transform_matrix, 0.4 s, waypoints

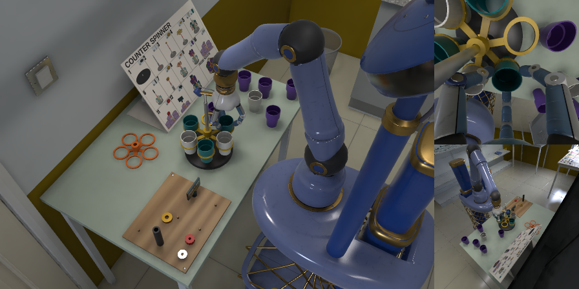R 415 -85 121, 0 0 -100, -23 -97 0, 48, tips 0 -31 146, 28 16 146, -27 16 146. Base. Camera -34 688 1156, 32 -52 -79, -86 -50 -2
matrix: 0.973 -0.230 0.003 0.415 -0.230 -0.973 0.002 -0.085 0.002 -0.003 -1.000 0.121; gripper: 0.048; thumb: 0.000 -0.031 0.146; index: 0.028 0.016 0.146; middle: -0.027 0.016 0.146
base: 0.000 0.000 0.000

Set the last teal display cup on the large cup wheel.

matrix: 0.987 -0.164 0.005 0.409 -0.164 -0.987 0.002 -0.117 0.005 -0.003 -1.000 0.149; gripper: 0.058; thumb: 0.000 -0.038 0.146; index: 0.034 0.020 0.146; middle: -0.033 0.019 0.147
